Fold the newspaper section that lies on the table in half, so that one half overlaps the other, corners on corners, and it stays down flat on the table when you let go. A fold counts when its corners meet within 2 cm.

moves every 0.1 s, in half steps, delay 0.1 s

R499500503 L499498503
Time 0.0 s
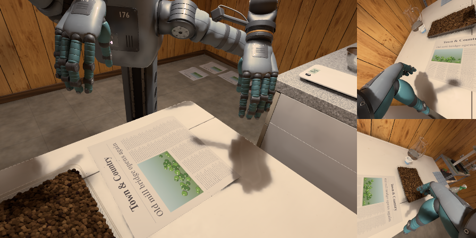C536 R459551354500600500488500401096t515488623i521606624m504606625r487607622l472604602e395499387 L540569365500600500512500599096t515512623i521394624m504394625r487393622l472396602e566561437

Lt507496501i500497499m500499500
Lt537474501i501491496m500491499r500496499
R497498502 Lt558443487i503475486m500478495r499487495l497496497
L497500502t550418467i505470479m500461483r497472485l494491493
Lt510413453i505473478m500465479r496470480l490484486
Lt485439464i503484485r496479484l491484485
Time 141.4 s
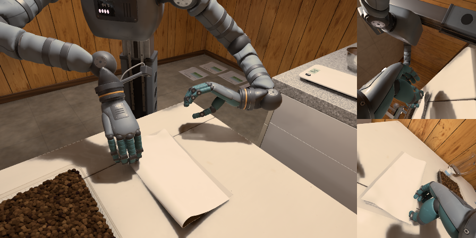C536 R472602352500600500550500413036t515522624i521573625m504572625r488573622l472575609e393540378 L513591386422559477563567460028t515475625i521432626m504432625r487431622l472430609e553560444

R496476500
R496476500
R496472500
R496470500
R497480499
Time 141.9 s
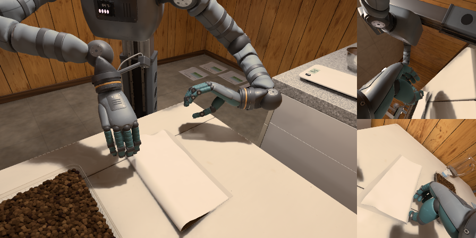C536 R471595351500600500550500413036t515522624i521573625m504572625r488573622l472575609e392535377 L513591386422559477563567460028t515475625i521432626m504432625r487431622l472430609e553560444

R498492501
R499498503
hold
hold
R496492500 L498498501506494499500t500504500i500496500m500496501r500496500l500495500
R489484497 L497498502513488499500t500507500i500493500m500492501r500492500l500492500
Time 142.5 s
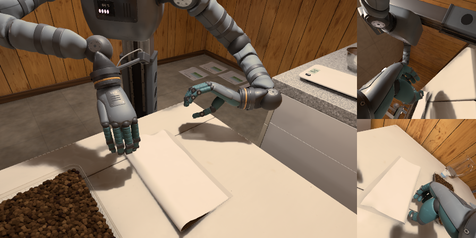C536 R471594351500600500550500413036t515522624i521573625m504572625r488573622l472575609e391534377 L513591386423560477564567462030t515476625i521431626m504431625r487431622l472428609e553560444

R484474496 L497498502520484498500m500493500
R479468496 L496498500524480493500e504482523
R475468494 L495496499527476491500
R474470495 L495496499527476491500
R470474497 L492498498524478490500
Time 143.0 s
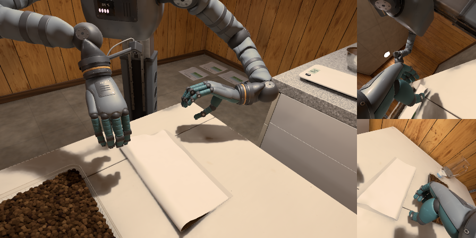C536 R465586349500600500550500413036t515522624i521573625m504572625r488573622l472575609e386529378 L512591386431569478572569491042t515482625i521425626m504424625r487423622l472422609e553556451

R467478496 L491498496526478489500
R463482496503502501500 L490496494525478488500
R463482496504504500500 L489496493524480486500
R463484496504506500500 L488498491525482483500
R462486499504508500500 L485498490527482482500e505490504
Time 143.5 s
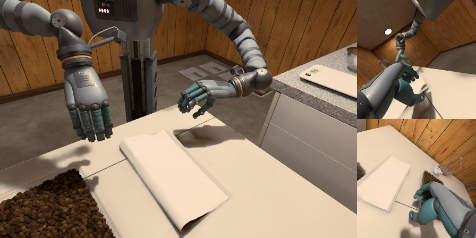C536 R457581348500600502548501412036t515522624i521573625m504572625r488573622l472575609e379525380 L510591384443581483579559519042t515482625i521425626m504424625r487423622l472422609e554552455

R461488500507508500500 L484496489526482480500e501498502
R460488498509508499500 L483496487523482480500e503498494
R460490498509510499500 L480498486524486477500e510498482
R462492499507510500500 L479498484524488477500e518494471
R463492501508510502500 L478498483523488475500e530480457
